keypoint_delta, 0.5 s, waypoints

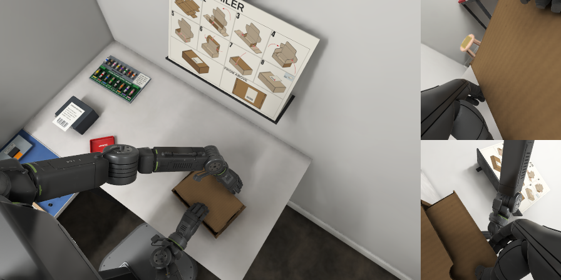R -41 998 124, 49 74 45, 28 -63 73, 30, tips 15 22 104, 17 65 106, 4 63 104, -10 66 102, -23 67 91. L 57 1057 241, -5 98 20, -74 -17 65, 81, tips 14 12 102, 17 -90 104, 3 -92 104, -11 -92 101, -24 -90 84. Base. Camera 1112, 0 93 37, 100 0 0

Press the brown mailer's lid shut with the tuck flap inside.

R511486508455532448477535488t499489501i500508499m500508500r500506500l500506500 L500500500500500500500500500t499502500i500499499m500500500r500500500l500499500
